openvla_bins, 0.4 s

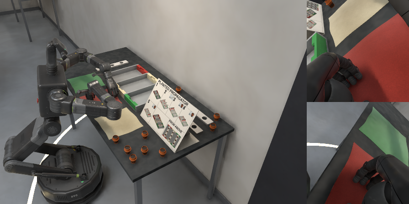R -475 -1 1942, -1 81 59, -52 -51 69, 41, tips 15 17 125, 21 71 125, 4 76 126, -12 71 122, -28 73 109. L -329 -50 2010, -1 81 59, -52 -50 69, 40, tips 15 -18 125, 21 -75 126, 4 -71 125, -12 -71 122, -27 -73 109. Base. Camera 1157, 1 -81 -59

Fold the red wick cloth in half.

128 128 127 128 128 128 97 128 124 128 128 123 128 128 128 128 128 123 128 128 123 128 128 128 128 128 128 128 86 128 128 128 128 127 128 128 132 128 128 133 128 128 133 128 128 128 128
